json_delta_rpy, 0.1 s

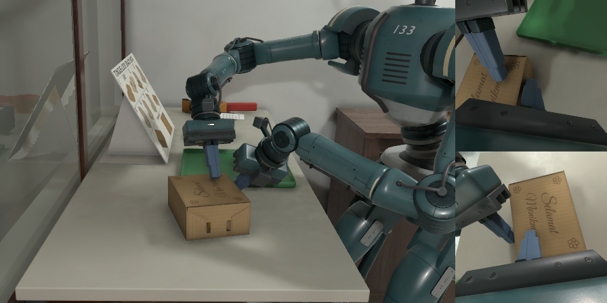R 500 -41 88, 1 56 -83, 100 -2 0, 0. L 448 -27 57, 26 -63 -73, -93 4 -37, 0. Base. Camera 861 971 471, -34 -89 -29, -94 35 4

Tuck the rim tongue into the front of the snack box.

{"left": {"position": {"x": 1.2, "y": -0.1, "z": -0.2}}}
